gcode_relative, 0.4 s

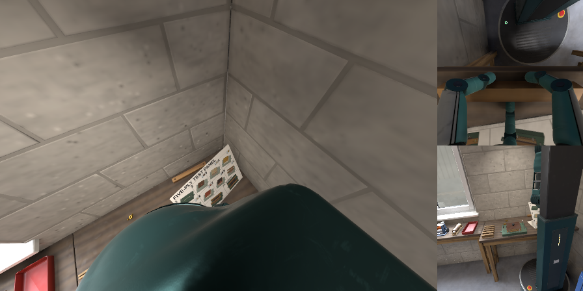R 118 -192 19, 0 0 -100, 61 79 0, 62, tips 0 -39 152, 34 20 152, -34 19 152. Base. Camera 83 -47 968, 41 -37 -83, -66 -75 0

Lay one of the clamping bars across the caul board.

G91 G1 X0.2 Y0.4 Z-0.5 A0.0 B0.0 C0.0 S41.8
M100 (thumb) 0.0 11.4 0.0
M100 (index) -10.0 -5.7 0.1
M100 (middle) 10.9 -6.6 0.1
